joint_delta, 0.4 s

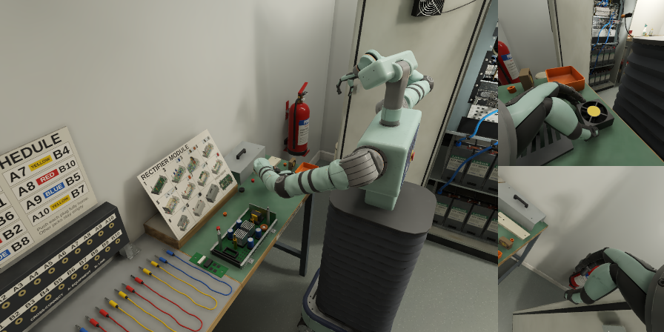R joints 133 134 -99 137 -121 102 -172, 296 -408 371, 0 0 -100, 98 -18 0, 39, tips 13 14 105, 20 64 106, 5 65 105. L joints 57 13 -60 50 143 -103 -13, 368 -21 18, -70 6 -71, 9 100 0, 45, tips 13 -9 105, 20 -67 105, 6 -67 105. Torso joints 322. Base. Camera -119 1124 995, 45 -69 -57, -85 -53 -4

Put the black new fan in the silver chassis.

Rt500500500m500499500 L524557509622530500592484t501478496i499511498m499512497
